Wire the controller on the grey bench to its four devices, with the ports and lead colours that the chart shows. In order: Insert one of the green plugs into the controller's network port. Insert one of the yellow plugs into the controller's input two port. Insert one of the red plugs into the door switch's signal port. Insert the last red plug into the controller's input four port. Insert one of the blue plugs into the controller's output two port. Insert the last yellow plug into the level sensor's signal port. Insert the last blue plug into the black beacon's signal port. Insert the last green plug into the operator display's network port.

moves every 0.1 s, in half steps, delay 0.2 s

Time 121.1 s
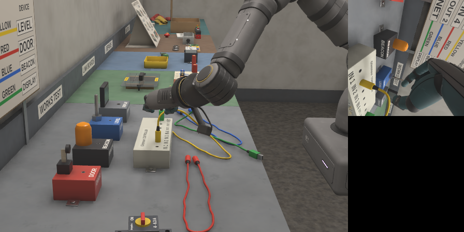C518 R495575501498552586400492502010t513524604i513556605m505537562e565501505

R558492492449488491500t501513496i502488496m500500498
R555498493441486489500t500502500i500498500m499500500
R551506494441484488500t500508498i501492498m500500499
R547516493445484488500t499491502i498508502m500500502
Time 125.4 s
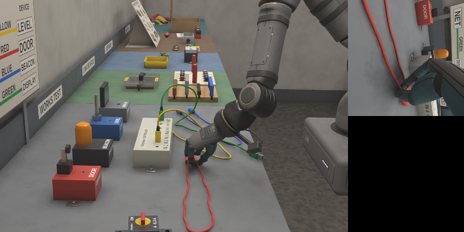C518 R515606500492586550401500485000t512534604i514547606m505537559e569499519

hold
Rm500500498
hold
hold
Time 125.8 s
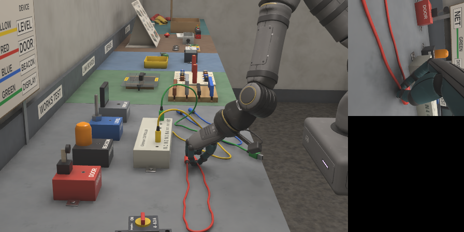C518 R515606500492586550401500485000t511534604i514547606m505537557e569499519

Rm500500498
hold
hold
Rm500501498
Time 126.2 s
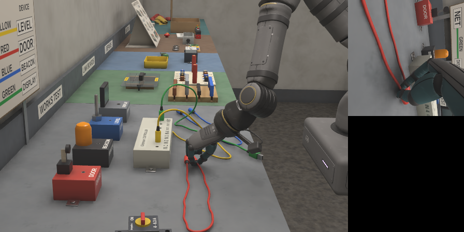C518 R515606500492586550401500485000t511534604i514547606m505537555e569499519

hold
hold
hold
R501476502
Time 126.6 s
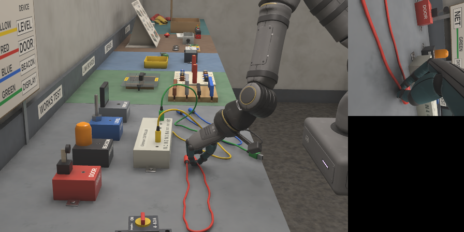C518 R515606500492586550401500485000t510534604i514547606m505538553e569499519

R500448502496500499500t505523489i505474487
R490406506482504498500t505520491i504477489e597430485
R479382509465510493500t504513496i502484494e626422474
R459370515449516491500t504511496i502486494e624434473
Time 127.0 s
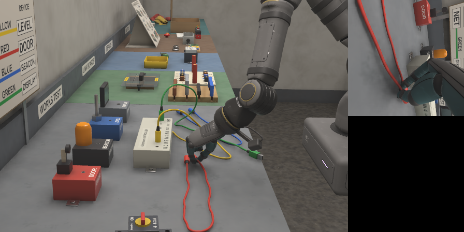C518 R515601500493587549401500485000t510534604i514547606m505538552e576493517

R436370517436518492500i503486495e590464502
R414376522431518497500t504515494i503483493e545498559
R404384532426520500500t504518493i503482492
R408394545425520502500t504519492i501480490
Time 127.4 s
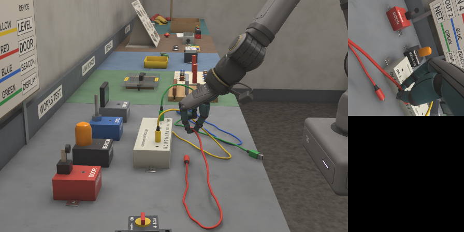C518 R509581501500597522400502494000t510533604i515547606m505538552e593485517

R420406558425520502500t505521491i500478489
R437430573427520505500t507523490i503476488e504606651
R453456581427520505500t508522490i503477488e509626645
R474486586426520506500e525642634
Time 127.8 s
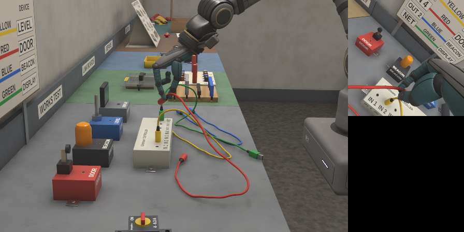C518 R494563507499598480400500505000t507534603i515545605m505538552e592497541

R493512587428520509500t512520492i503482490e540648615
R509544581429520513500i503487492e555660596
R520572569431520514500t507508496i500497498e559680577
R520602550435518515500e559696554
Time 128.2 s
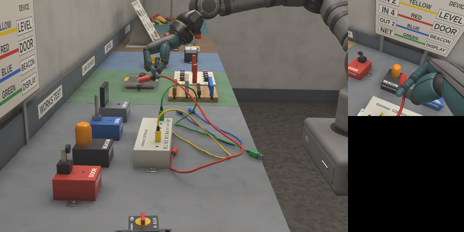C518 R489561520491581442401501517000t508547599i517528597m505538552e598521562

R517616533443516513500e551696525
R509608515461510509500i501497499e530646505
R503586503480506505500t506506498e514594495
R500550500t503484507i497515508m500498510
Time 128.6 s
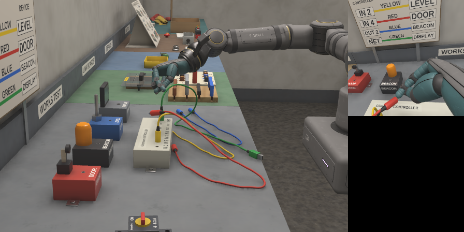C518 R492576528478554419404501527000t509548598i517528597m505539552e607552568

Rt503487507i497514507
Ri498512505
Rt504493504
Rt505494503i500505502
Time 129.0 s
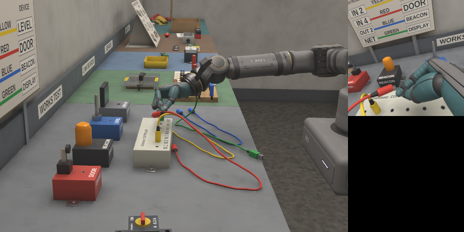C518 R492584528476549416404500528000t507543601i516533602m505536561e607557568

Rt505495502m500500498
Rm500500497
Ri500504502
R499500498i501504502m500500497
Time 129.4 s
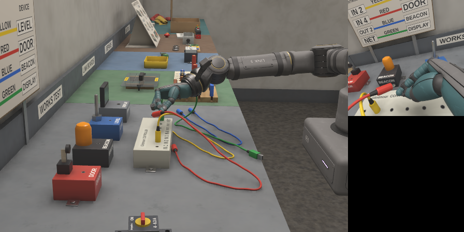C518 R492584528476549417404500528000t507541602i516534602m505537561e607557568

Rt504496501
Rt503496501
hold
hold
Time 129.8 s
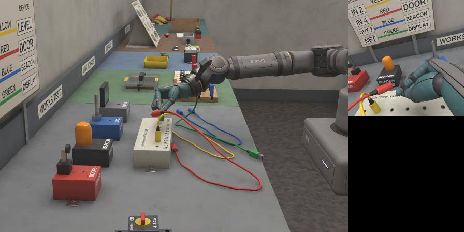C518 R492584528476549417404500528000t508541602i517533602m505537558e607557568

hold
Ri501504502
hold
Ri501504502
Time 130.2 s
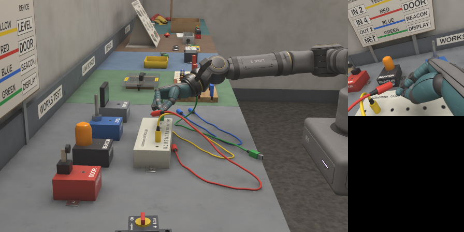C518 R492584528476549417404500528000t508541602i517534602m505537557e607557568

Rt502496501
R500492502i501503501
R501474511t501492502i500507502m500500501
R504448516502500500500t501486502i500516503m500500504
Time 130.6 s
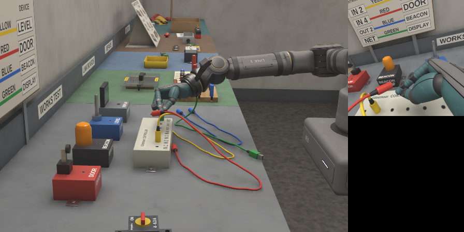C518 R492584528476549417404500528000t508540602i517535603m505537557e607557568

R505420514505502503500t501484502i499520502m500500505
R505408503512504511500t502488501i498515501
R505426495522512526500
R506454491529518540500t502498500i498503500
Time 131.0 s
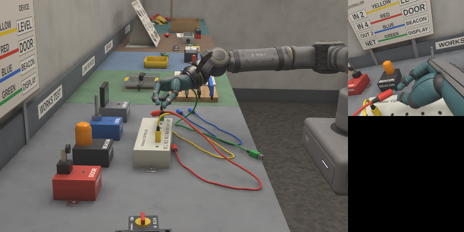C518 R493575530475551418404499529005t509526604i517551605m505537562e609551568

R505474489528520554500
R506482485520516561500i498500500
R506486483516506560500t501500500
R506488485515500555500
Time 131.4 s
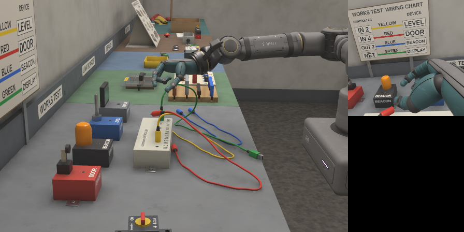C518 R493567529455554429411472536011t511523604i515556605m505537562e615545568

R502488484521492548500e508714451
R499490489518492533500t501500501i499500500e497680446
Re492610459
Rt501500500
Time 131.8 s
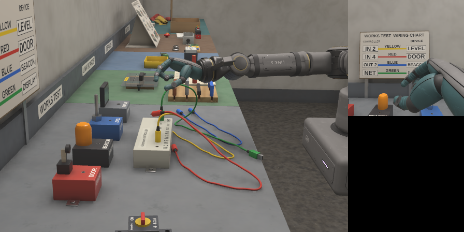C518 R494565527440545434424443530011t511523604i514556605m505537562e618572563

hold
R500500500
hold
hold
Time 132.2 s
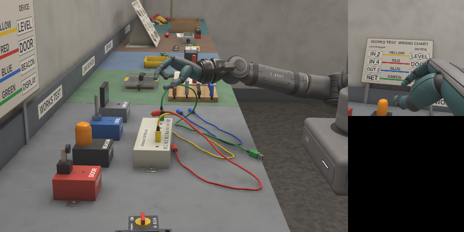C518 R494564526439544435426438527011t512523604i513556605m505537562e617577561

hold
R498500501502500499500
R494502507504502499500
R489502512509506498500
R485504517513508499500
R482500522519508499500e494440525
R479496526523508499500e489428526
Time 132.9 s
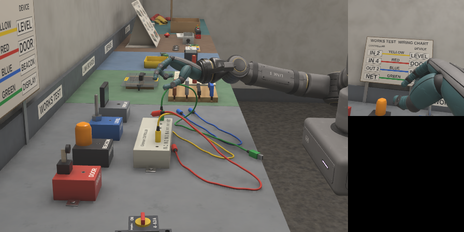C518 R493565528438547437426438527011t512523604i513556605m505537562e617573563

R476490529526510502500e487410528
R477482527532508506500e485398525
R478472523534504511500e483386520
R480462516538498512500e479378511
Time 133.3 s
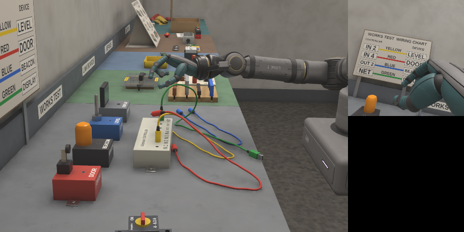C518 R489564532435554447428435522011t512523604i513556605m505537562e615560567

R480454505540492514500e477370501
R483446492544486513500e472366489
R489444479547478512500e471364476
R496444466548472508500e470360462
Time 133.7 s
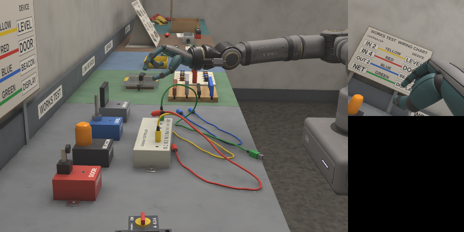C518 R486558535432560459432427506011t512523604i513556605m505537562e611538568

R503450455549464502500e470362447
R511456447550462496500e472366431
R518464443550460488500e473374419
R524474446552462482500e477384410
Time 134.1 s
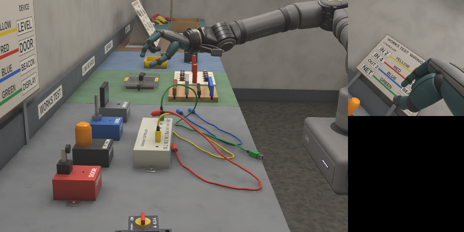C518 R485549530435568466437427474011t512523604i513556605m505537562e606515560

R530480452552466474500e480396404
R534486461553472470500e485410402
R536488470551478467500
R536490478549484469500
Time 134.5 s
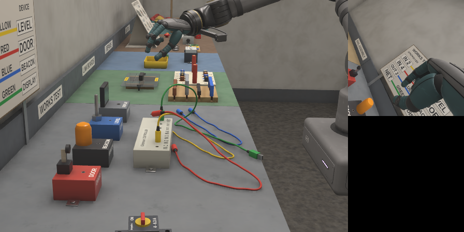C518 R490545521450583476439447441011t512523604i513556605m505537562e602497545

R534490486545490470500
R532488494540494471500e498460417
R530488497535498476500e500470432
R524488502530500481500e501480445
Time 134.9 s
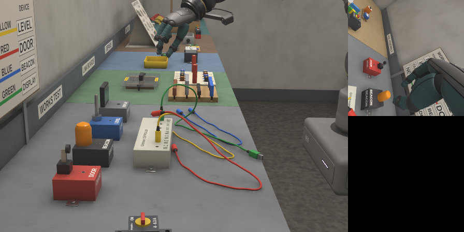C518 R497544518468595497438477425011t512523604i513556605m505537562e601487529

R518490500524502485500e503484455
R512492501517502490500
hold
hold
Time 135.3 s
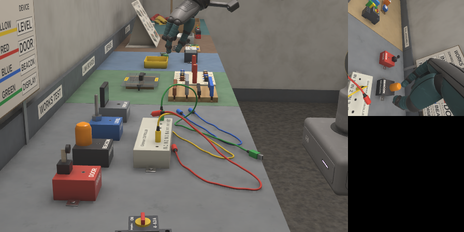C518 R501542519478597514437497422011t512523604i513556605m505537562e601484521

hold
R494516499i500499500
R489536495t500503499i500497499
R482564491t501510498i501490497m500500498
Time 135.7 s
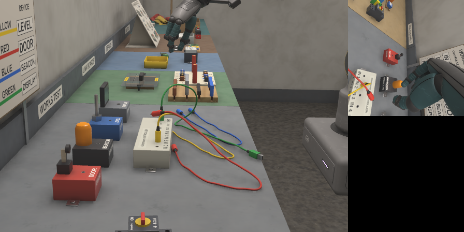C518 R502542519480597516437500423011t512523604i513556605m505537562e601484520

R474584487t500502500i500497500m500499500
R471596483t501508498i501492498m500500498
R472596481t500496501i499505501m500500501
R477578486
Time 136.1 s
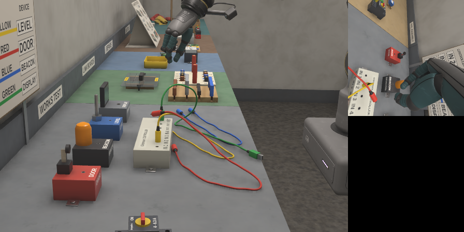C518 R499553517480597516437500423003t513528603i513551604m505536562e597487526

R484556490500500500500
R491530496
R497514497
hold
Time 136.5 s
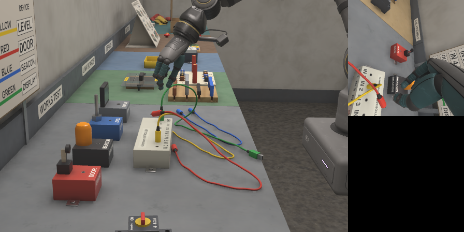C518 R495565515480597516437500423008t513525604i513554605m505537562e591491531

hold
hold
R501522504497502497500
R500544508495502495500
R500560510493504494500
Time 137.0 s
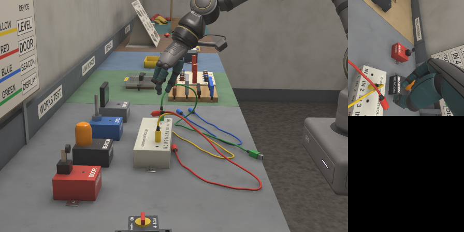C518 R495566515480597516437500423008t513524604i513554605m505537562e591491531

R498558510495502495500
R496550507
R497542505
R497528503
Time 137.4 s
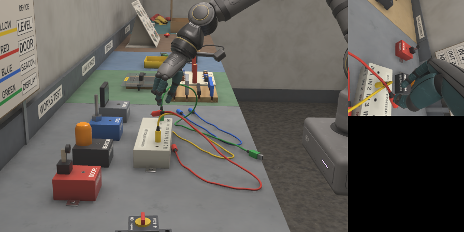C518 R495576516484598513435499424008t513524604i513554605m505537562e587495535

hold
hold
hold
hold
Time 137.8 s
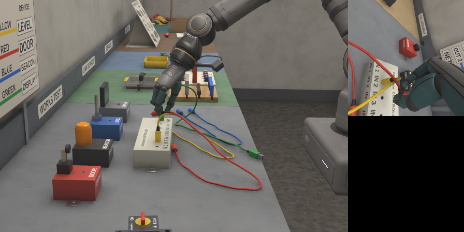C518 R495580516484598513435500424008t513524604i513554605m505537562e585496537

Rt500504500i500497500
hold
Ri500497500
Rt500504500i501497500
Ri501497500
Rt499503500i500497500
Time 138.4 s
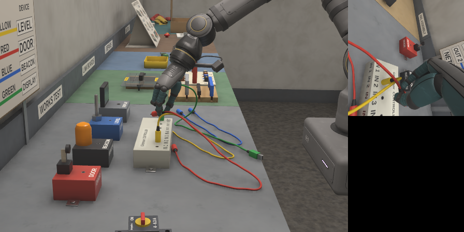C518 R495580516484598513435500424003t513529604i513551605m505537562e585496537

Rt500503500i500497500
Rt500504500i500496500
Rt500502499i500498499
Rt501506497i501494497m500500498
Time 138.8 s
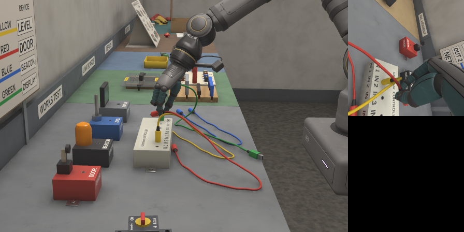C518 R495580516484598513435500424000t513531605i513549605m505537562e585496537

Rt501511495i502489495m500500497
Rt501512496i502489496
Rm500500497
hold
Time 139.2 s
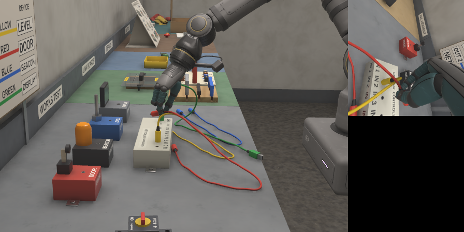C518 R495580516484598513435500424000t513532603i514548604m505537560e585496537

Rm500500497
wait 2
R496476499m500500498
R493450494499504498500
R482430481490520489500
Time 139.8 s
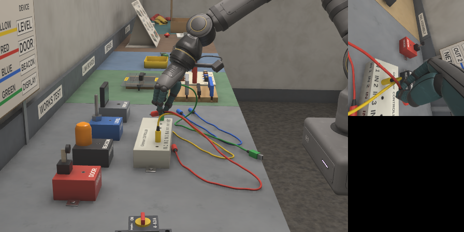C518 R495580516484598513435500424000t512533604i514548605m505537557e586496536

R469426466480536481500m500500498
R457436450471550474500
R448450442467556473500
R447466438465558477500t502511496m500501499
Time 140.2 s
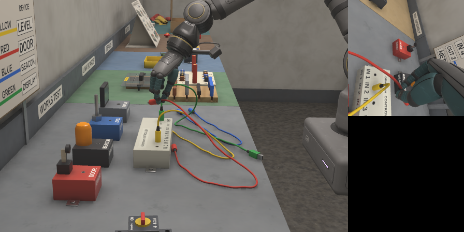C518 R492570513492599508426499432000t512533604i514548605m505537554e584493529

R447478438462558478500
R447488438459558484500
R449494438458558486500
R451498438457558489500
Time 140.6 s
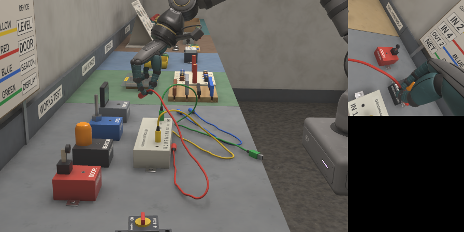C518 R483564502505599488408500460000t513533604i514548605m505538553e577494523

R453500441456560493500
R453500439455560497500
R455502439456560502500
R455506439458558504500
